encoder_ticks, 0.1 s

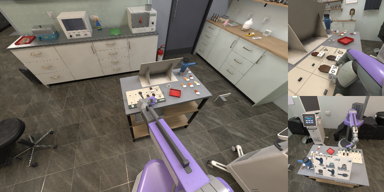R joints -42 72 101 -55 -52 137, 639 365 23, 51 38 -77, 60 -80 1, 7, tips 18 28 121, 16 68 123, 7 32 71, -8 29 64, -17 31 56. Torso joints 663. Base. Head 20 50. Camera 26 197 819, 61 22 -77, 34 -94 0
1570,2872,101,1419,1455,3603,7,18,28,121,16,68,123,7,32,71,-8,29,64,-17,31,56,663,0,0,2048,2275,2617

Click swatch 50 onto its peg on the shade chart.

1571,2867,104,1422,1456,3603,0,21,65,101,23,26,104,7,32,70,-8,29,63,-16,31,58,662,0,0,2048,2274,2617
